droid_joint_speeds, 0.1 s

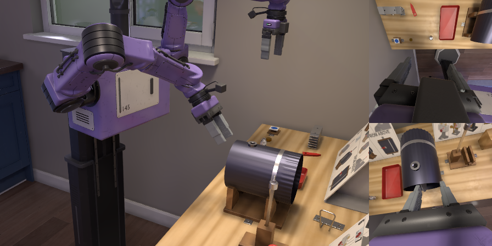R joints 128 14 69 120 55 78 78, 440 46 225, 61 11 -79, 19 -98 0, 47. L joints 169 -14 -43 98 50 -102 -12, 392 420 417, 0 0 -100, 0 -100 0, 94. Torso joints 756. Base. Camera 983 -859 686, -56 74 -37, 79 62 3

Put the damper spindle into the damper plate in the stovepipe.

[-0.09, 0.27, -0.05, -0.66, 0.62, 0.05, -1.17, 0.50, 0.00, 0.00, 0.00, 0.00, 0.00, 0.00, 0.00, 0.00, 0.000, 0.000, 0.000, 0.00]
